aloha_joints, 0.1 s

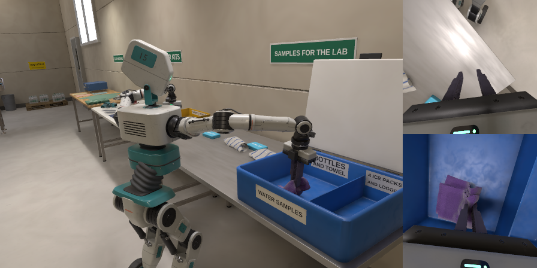R joints 51 116 -71 60 -60 86 -35, 139 -753 124, 8 11 -99, -34 -93 -13, 12. L joints 111 47 -99 90 -76 96 -102, 493 266 182, 0 0 -100, -57 82 0, 42. Torso joints 300. Base. Camera -962 -1156 687, 75 60 -28, 61 -79 -7
[1.942, 0.819, -1.736, 1.576, -1.319, 1.679, -1.787, 0.33, 0.893, 2.030, -1.246, 1.054, -1.050, 1.509, -0.612, 0.10, 0.300, 0.000, 0.000, 0.000]

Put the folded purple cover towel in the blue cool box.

[1.942, 0.819, -1.736, 1.576, -1.319, 1.679, -1.787, 0.33, 0.904, 2.019, -1.318, 1.077, -1.065, 1.411, -0.601, 0.05, 0.300, 0.000, 0.000, 0.000]
